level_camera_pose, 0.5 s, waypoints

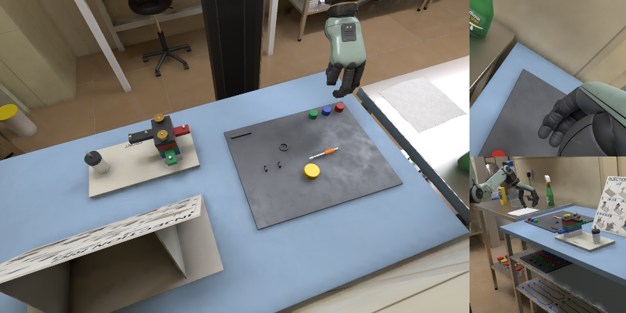R 266 481 529, -1 100 0, 9 0 -100, 35, tips 20 29 149, 31 83 150, 8 83 150, -13 48 80. Base. Camera 600, -4 85 53, 100 4 0
R566620382499600500509500400035t500500500i500500500m500500500r500500500 B500500500

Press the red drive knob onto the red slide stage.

R576627384500600500519500402035r500500499
